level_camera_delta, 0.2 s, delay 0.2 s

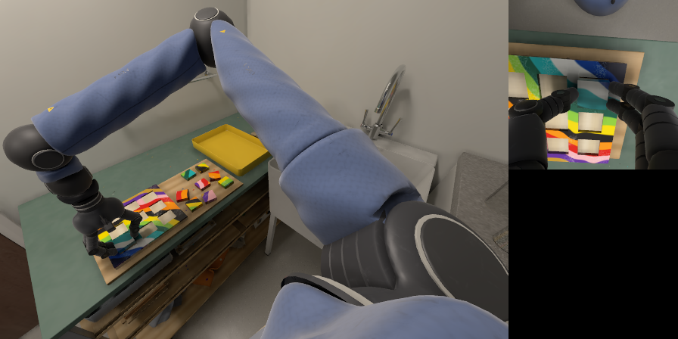R -420 559 313, 0 100 0, -67 0 -74, 45, tips 0 -35 177, 15 33 178, -15 33 178. Head -42 40. Camera 616, 0 65 76, 100 0 0

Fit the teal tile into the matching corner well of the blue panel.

R500503500500500500506t500496500i500504500m500504500
